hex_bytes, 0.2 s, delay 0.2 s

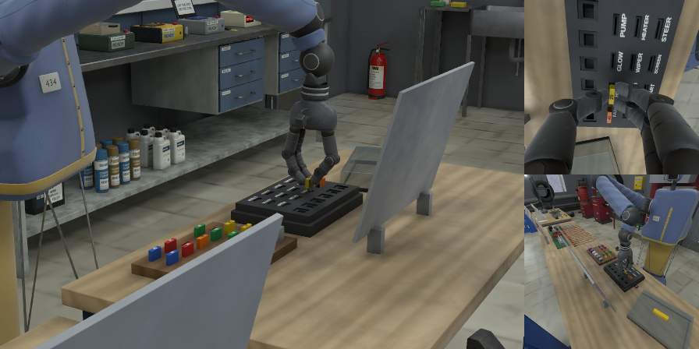R 113 540 1896, -3 100 2, -87 -4 49, 5, tips 0 -14 176, 15 14 178, -15 13 178. Base. Camera 624, 0 27 96, 100 -1 0

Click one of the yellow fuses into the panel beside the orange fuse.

80A7FB826800800800FFF800800800800800800800800800800800800
